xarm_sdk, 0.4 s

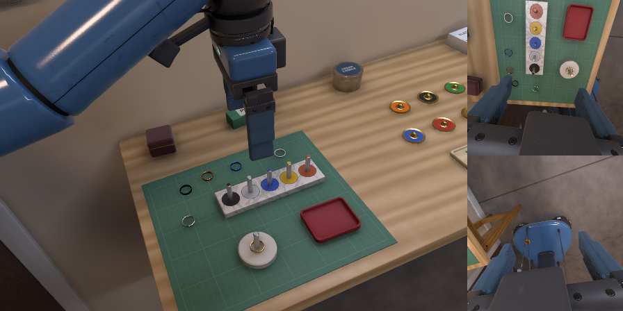R 493 -93 185, 0 0 -100, 0 -100 0, 94. L 496 333 181, 0 0 -100, 1 -100 0, 94. Base. Camera 409 -35 489, 12 71 -69, 96 -26 -9
right.set_servo_cartesian([492.9, -93.4, 184.8, 179.9, -0.1, 0.0])
right.set_gripper_position(850)
left.set_servo_cartesian([496.1, 332.6, 180.5, 179.9, -0.1, 0.4])
left.set_gripper_position(850)
base.move(0.0, 0.0, 0.0)

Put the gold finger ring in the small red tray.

right.set_servo_cartesian([494.6, -94.7, 183.7, 180.0, 0.0, 0.0])
left.set_servo_cartesian([480.2, 280.5, 130.9, 180.0, 0.0, 2.8])
left.set_gripper_position(430)
base.move(0.2, -0.1, 0.0)
